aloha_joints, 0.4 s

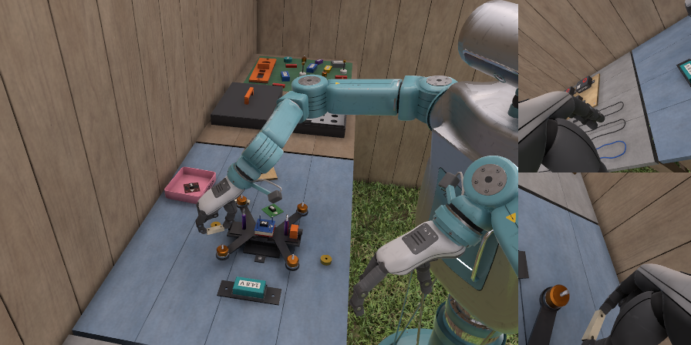R joints 93 38 -89 93 47 -70 51, 637 -205 78, 5 -20 -98, 99 14 2, 24, tips 15 19 124, 15 72 125, 6 44 64. L joints 93 50 -55 140 69 -109 78, 425 187 227, 0 0 -100, -100 0 0, 96, tips 15 12 123, 21 -106 124, 4 -106 125. Torso joints 228. Base. Camera 737 564 744, -22 -80 -55, -97 25 1
[1.615, 0.877, -0.962, 2.448, 1.210, -1.895, 1.358, 1.00, 0.015, 0.012, 0.123, 0.021, -0.106, 0.124, 0.004, -0.106, 0.125, 1.631, 0.668, -1.552, 1.620, 0.817, -1.214, 0.886, 0.25, 0.015, 0.019, 0.124, 0.015, 0.072, 0.125, 0.006, 0.044, 0.064, 0.228, 0.000, 0.000, 0.000]

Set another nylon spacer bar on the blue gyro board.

[1.616, 0.877, -0.961, 2.448, 1.210, -1.896, 1.358, 1.00, 0.015, 0.012, 0.123, 0.021, -0.106, 0.124, 0.004, -0.106, 0.125, 1.667, 0.648, -1.532, 1.841, 0.798, -1.605, 1.273, 0.09, 0.015, 0.026, 0.123, 0.016, 0.064, 0.124, 0.006, 0.044, 0.064, 0.228, 0.000, 0.000, 0.000]
